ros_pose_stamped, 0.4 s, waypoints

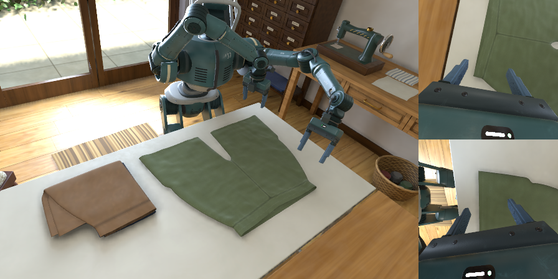R 282 143 940, -6 14 -99, 87 50 2, 83. L 667 172 957, 26 -46 -85, -95 -26 -15, 85. Base. Camera 1237 -540 1639, -68 35 -64, 36 92 12
right_pose: {position: {x: 0.2825, y: 0.1432, z: 0.9404}, orientation: {x: -0.498, y: -0.864, z: -0.047, w: 0.060}}
right_gripper: {position: 0.0834}
left_pose: {position: {x: 0.6666, y: 0.1725, z: 0.9566}, orientation: {x: 0.751, y: -0.600, z: 0.256, w: 0.104}}
left_gripper: {position: 0.0848}
base: {forward: 0.0000, left: 0.0000, turn_left: 0.000}

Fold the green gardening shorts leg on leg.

right_pose: {position: {x: 0.2762, y: 0.1801, z: 0.9050}, orientation: {x: -0.549, y: -0.832, z: -0.054, w: 0.067}}
right_gripper: {position: 0.0723}
left_pose: {position: {x: 0.6841, y: 0.1766, z: 0.9160}, orientation: {x: 0.815, y: -0.493, z: 0.281, w: 0.115}}
left_gripper: {position: 0.0737}
base: {forward: -0.0001, left: -0.0001, turn_left: 0.000}
